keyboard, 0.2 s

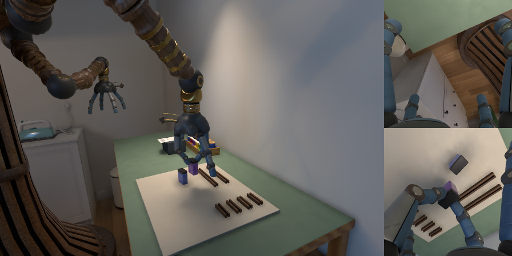R -14 284 688, -4 100 7, 86 0 50, 18, tips 0 -18 179, 130 0 171, 0 20 179, -130 0 170. L -550 156 1276, 0 100 0, 70 0 -71, 195, tips 0 110 179, 110 0 179, 0 -110 179, -110 0 179. Base. Camera 409, -1 24 97, 100 5 0

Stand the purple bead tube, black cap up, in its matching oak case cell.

R> d1 r26 w3 x15 ring 3 0 2
